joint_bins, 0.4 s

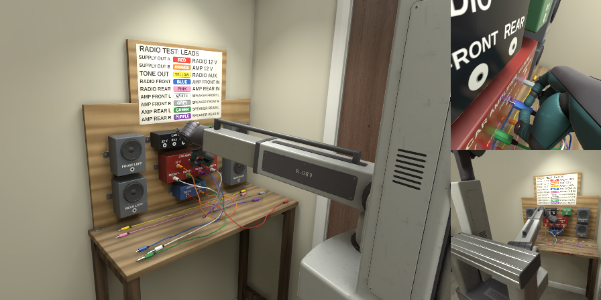R joints -17 94 202 -41 -76 107, 821 116 1049, 42 9 -90, 22 -98 0, 0, tips 19 38 104, 20 57 103, 7 33 70, -8 29 63, -17 31 56. Torso joints 679. Base. Camera -273 644 1419, 83 -50 -24, -51 -86 2

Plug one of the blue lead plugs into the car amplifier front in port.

128 128 135 128 128 128 1 128 129 127 128 128 128 128 128 128 128 128 128 128 128 128 128 128 128 128
